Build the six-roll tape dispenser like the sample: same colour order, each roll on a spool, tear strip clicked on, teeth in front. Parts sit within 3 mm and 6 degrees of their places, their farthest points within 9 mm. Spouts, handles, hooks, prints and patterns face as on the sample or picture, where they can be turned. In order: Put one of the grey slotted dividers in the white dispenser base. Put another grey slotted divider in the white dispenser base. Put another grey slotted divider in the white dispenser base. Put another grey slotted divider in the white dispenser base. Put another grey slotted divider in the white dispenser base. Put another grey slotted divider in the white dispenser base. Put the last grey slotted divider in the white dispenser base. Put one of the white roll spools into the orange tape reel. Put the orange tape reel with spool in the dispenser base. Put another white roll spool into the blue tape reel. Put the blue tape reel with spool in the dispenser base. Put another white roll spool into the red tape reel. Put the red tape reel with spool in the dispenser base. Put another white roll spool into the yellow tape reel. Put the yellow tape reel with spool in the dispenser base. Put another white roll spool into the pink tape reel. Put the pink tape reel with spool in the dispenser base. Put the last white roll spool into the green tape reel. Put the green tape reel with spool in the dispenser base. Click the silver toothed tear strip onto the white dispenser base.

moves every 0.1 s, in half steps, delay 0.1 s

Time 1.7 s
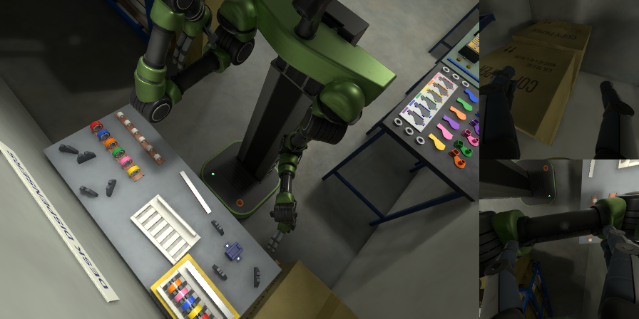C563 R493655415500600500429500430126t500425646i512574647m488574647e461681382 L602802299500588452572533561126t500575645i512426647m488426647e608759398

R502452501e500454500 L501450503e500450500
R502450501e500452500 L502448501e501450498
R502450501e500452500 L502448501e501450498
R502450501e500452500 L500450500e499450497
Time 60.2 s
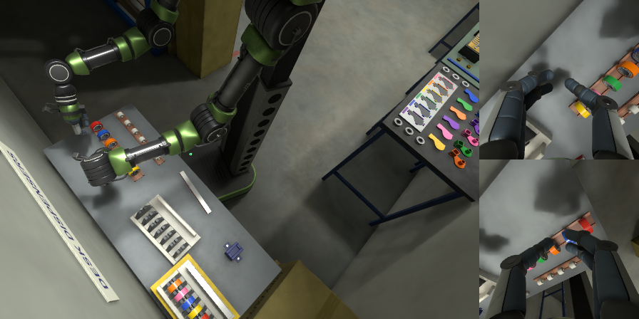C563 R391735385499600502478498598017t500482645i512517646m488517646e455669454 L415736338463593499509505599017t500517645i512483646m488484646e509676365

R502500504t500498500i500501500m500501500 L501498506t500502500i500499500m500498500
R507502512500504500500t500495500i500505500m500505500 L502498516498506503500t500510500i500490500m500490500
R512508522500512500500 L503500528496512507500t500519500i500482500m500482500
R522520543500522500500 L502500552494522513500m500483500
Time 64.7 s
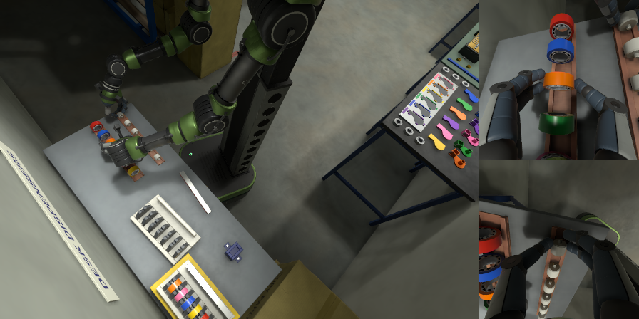C563 R408762424500600500548500588017t500482646i512514646m488518647e489683481 L410760383434566535569534564042t500531645i512471647m488471647e509677374

R502490501 L507464500500492507500t500492498i500506499m500505499
R503478499i500497499m500493498 L513454502497484515500t500491498m500506499
R505470489504498498500m500492498 L529450503496476524500t500491498i500508498m500507499
R508464474511496495500 L544450503494472527500
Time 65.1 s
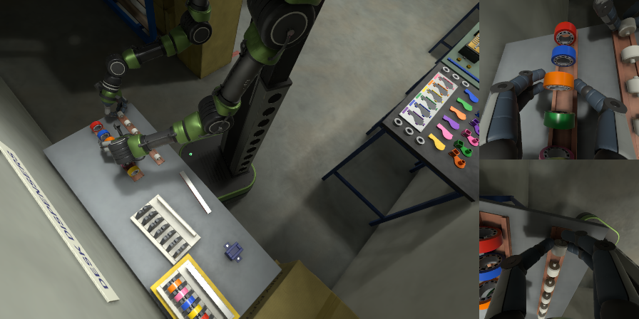C563 R408761424500600500548500587014t500484644i512512645m488518646e490683481 L411756383431564532565537566041t500530645i512471647m488471647e515679376

R511458445519490489500i500499500 L557460502494470530500
R514452421530486484500m500491497 L564470502492470531500
R517446403537482481500 L567478501490470529500
R518444397539482481500 L567484501489470531500
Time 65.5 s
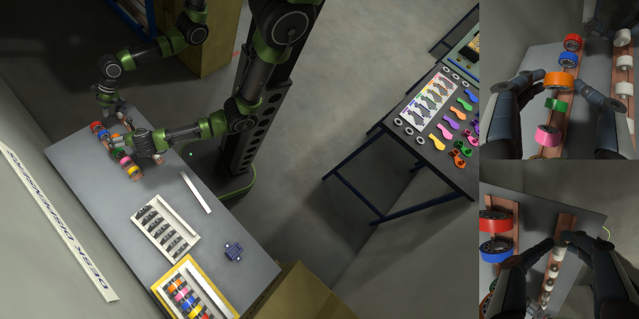C563 R410754417505599510544489589013t500484644i512510645m488518647e484682476 L419748383417553517546549574041t500529645i512472647m488471647e537683382

R519444395539482481500 L569488501487468530500
R521444396538482482500 L567492501487470527500
R524450406536482486500 L543490507488476521500
R528460418532484488500 L514488512492482516500
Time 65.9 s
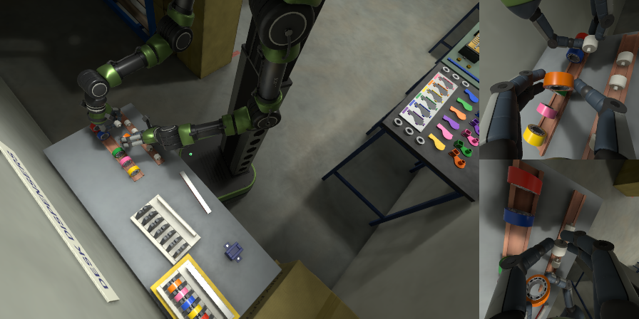C563 R413745399514593535531463587013t500484644i512510645m488518647e470676458 L430745382408538497522560577041t500529645i512472647m488471647e557681387

R532478442522490493500 L490486515
R529492464 L478488514
R521500487 L482492512499500502500
R511500498
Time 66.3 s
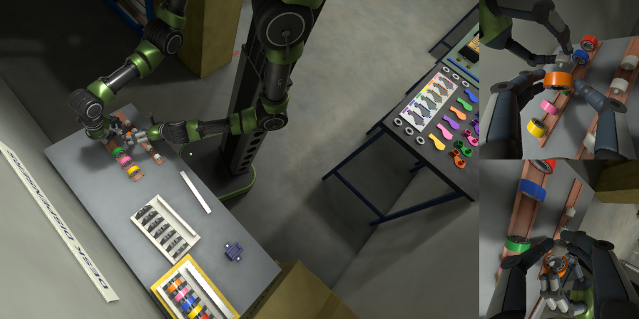C563 R418740387516585549522448583013t500484644i512510645m488518647e464668443 L431743384406531488512564576041t500529645i512472647m488471647e560680385

R505500503498500499500
hold
hold
hold
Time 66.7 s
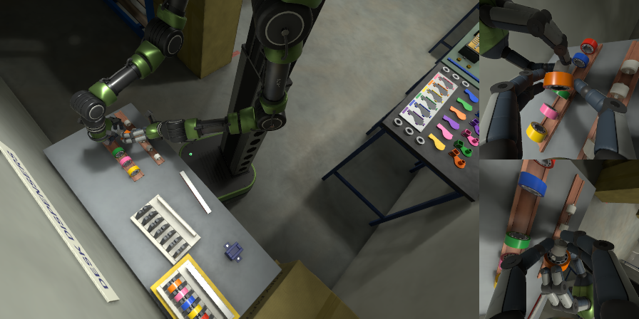C563 R419740387516586549522448583013t500484644i512510645m488518647e464668443 L430743385406531488512564576041t500529645i512472647m488471647e560681385

hold
hold
R504500501499498497500
R509502497499496494500 L502498501498500499500
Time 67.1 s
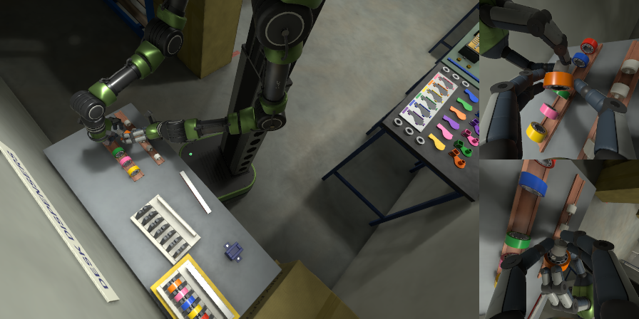C563 R419740387516586549522448583013t500484644i512510645m488518647e464668443 L429743385406531488512564576041t500529645i512472647m488471647e559681385

R513502494
R516502494
R515502496
R515502496
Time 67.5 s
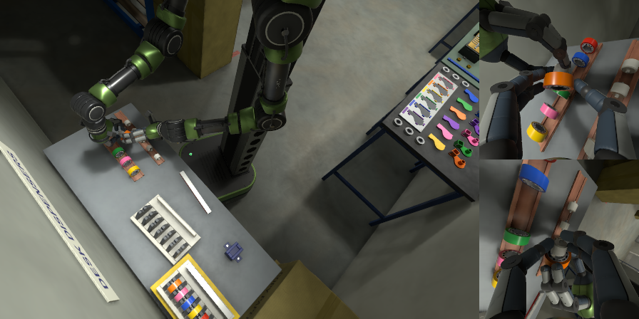C563 R421741386517585549519448583013t500484644i512510645m488518647e464667442 L429743385406532488512565575041t500529645i512472647m488471647e559681385

hold
hold
hold
hold
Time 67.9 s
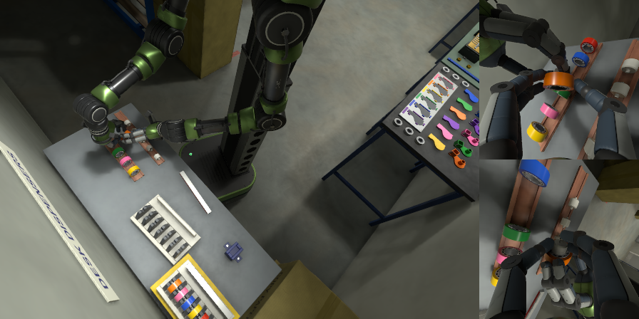C563 R422741385517585549519448583013t500484644i512510645m488518646e465668442 L430743385406532488512565575041t500529645i512472647m488471647e559681385

hold
R503498502t500503499m500493498 Lt500490498m500509498
R503496502t500501500m500497499 L501496503t500485496i500511497m500512497
Rt500499500i500501500m500501500 Li500512497
Rt500498500i500502500m500502500 Lm500513497
Rt500497500i500504500m500503500 Lt500485496
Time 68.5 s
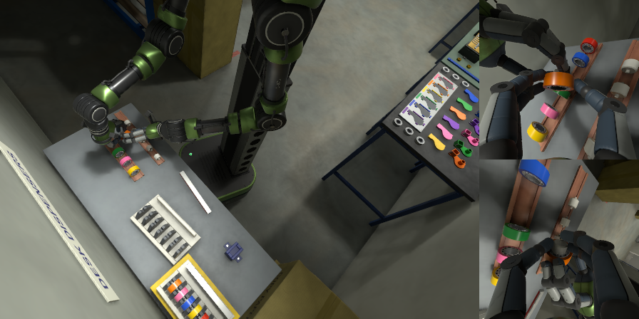C563 R423741385517585549519448583015t500483645i512510645m488519647e465668442 L430743385406532488512565575040t500529645i512472646m488472646e560681385

R501498503t500497500m500503500
R494498506 L499498502499500497500
R486496507t500498500m500502500 L499498502497500493500
R478498507m500500499 L501496503496500488500
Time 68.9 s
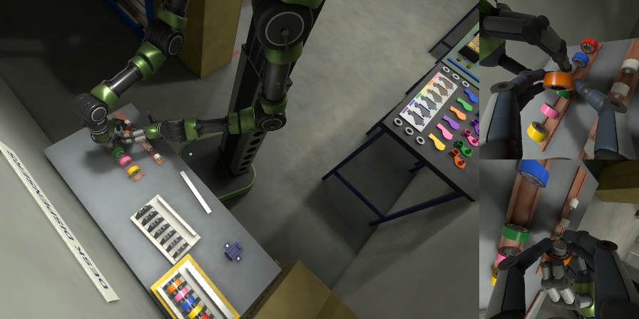C563 R422741385517585549519448583021t500480644i512514645m488522647e465668442 L429743385406532488513565575040t500529645i512472646m488472647e559681385

R473502504i500505501m500499500 L501496503494500484500
R473510494t500499501i500506502 L501496503492500480500
R476516486t500498501i500506502 L499496502492500480500
R488516482i500504501 L501498503492500480500
